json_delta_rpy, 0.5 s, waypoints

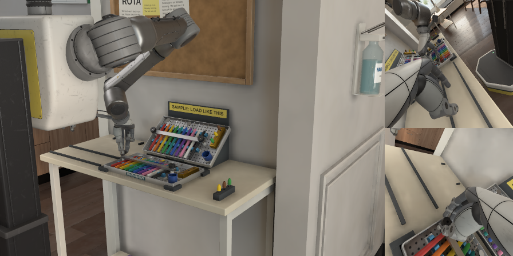R 450 140 55, 0 -1 -100, 86 51 0, 17, tips 16 34 134, 26 67 135, 7 67 135, -11 46 60. L 407 410 117, 0 0 -100, -2 100 0, 26, tips 14 -21 134, 16 -80 136, 7 -47 81, -11 -43 71. Camera -645 -1021 545, 77 59 -25, 60 -80 -1

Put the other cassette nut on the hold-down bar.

{"right": {"position": {"x": 0.2, "y": 0.0, "z": -4.5}, "rotation": {"roll": 0.4, "pitch": -0.2, "yaw": -6.0}, "grip": 0.01, "thumb": {"thumb_x": 2.9, "thumb_y": 20.7, "thumb_z": -6.9}, "index": {"index_x": -2.1, "index_y": -10.4, "index_z": -3.2}, "middle": {"middle_x": 0.0, "middle_y": -8.3, "middle_z": -3.2}, "ring": {"ring_x": 0.0, "ring_y": -0.6, "ring_z": 0.5}}, "left": {"position": {"x": 0.4, "y": 0.1, "z": -0.2}, "thumb": {"thumb_x": 0.3, "thumb_y": 0.3, "thumb_z": 0.0}, "index": {"index_x": -0.9, "index_y": 0.3, "index_z": -0.3}, "middle": {"middle_x": 0.0, "middle_y": 0.1, "middle_z": 0.0}, "ring": {"ring_x": 0.0, "ring_y": -0.1, "ring_z": 0.0}}}
